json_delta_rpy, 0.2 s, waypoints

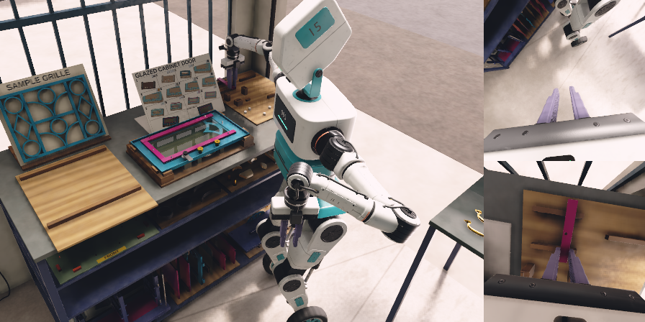R 129 -821 40, 0 0 -100, -90 -43 0, 21. L 261 420 168, 0 0 -100, -98 22 0, 27. Base. Camera 652 1183 1123, -23 -76 -61, -97 26 4

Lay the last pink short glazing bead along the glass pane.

{"right": {"position": {"x": -1.8, "y": 5.4, "z": 22.0}, "rotation": {"roll": 0.0, "pitch": 0.0, "yaw": 4.0}, "grip": 0.00}}
